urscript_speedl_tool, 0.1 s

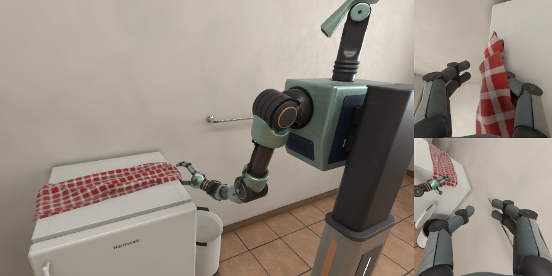R 376 282 1182, -97 17 14, -1 -69 72, 30, tips 0 -24 145, 12 23 147, -12 23 146. L -128 574 1031, -88 -26 39, -31 95 -7, 45, tips 0 32 145, 12 -31 146, -12 -30 146. Camera 1419, 1 35 94, 100 -4 0

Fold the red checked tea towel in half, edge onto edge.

speedl(in_tool([0.000, 0.000, 0.000, 0.00, 0.00, 0.00]), a=5) # right
rq_move(193) # right
set_thumb([0.000, 0.000, 0.000]) # right
set_index([0.000, 0.000, 0.000]) # right
set_middle([0.000, 0.000, 0.000]) # right
speedl(in_tool([-0.010, -0.029, 0.014, 0.00, 0.00, 0.00]), a=5) # left
rq_move(163) # left
set_thumb([0.000, 0.000, 0.000]) # left
set_index([0.000, 0.000, 0.000]) # left
set_middle([0.000, 0.000, 0.000]) # left
